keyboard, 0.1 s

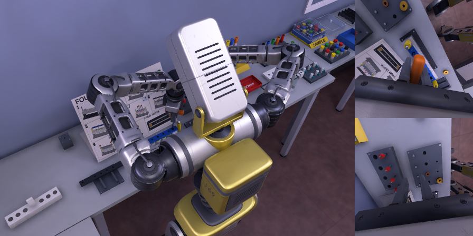R 183 1044 1051, 0 100 0, 56 0 -83, 26. L 18 1025 876, 0 100 0, -22 0 -98, 15. Base. Camera 1216, 2 76 65, 100 -3 0

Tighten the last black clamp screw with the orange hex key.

L> x15
